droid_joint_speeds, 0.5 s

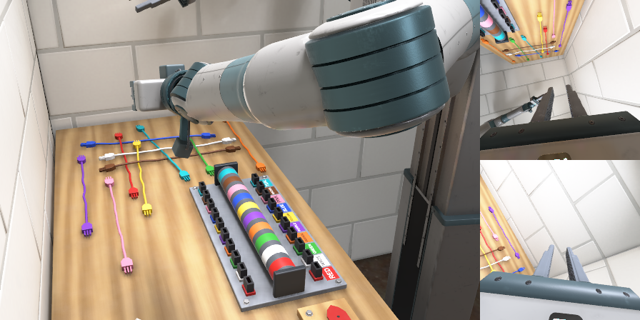R joints 45 97 -56 108 -17 13 -122, 619 -523 432, 87 41 -28, 48 -53 70, 32. L joints 101 60 -121 129 -58 -4 -46, 550 87 380, 38 -88 -30, 93 37 10, 32. Torso joints 892. Base. Camera 461 999 710, -8 -88 -46, -100 9 -1

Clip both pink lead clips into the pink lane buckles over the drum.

[0.01, -0.22, -0.03, -0.11, -0.38, -0.26, 0.76, 0.75, 0.09, 0.01, -0.21, 0.10, 0.57, -0.38, -0.09, 0.75, 0.002, 0.000, 0.000, 0.000]
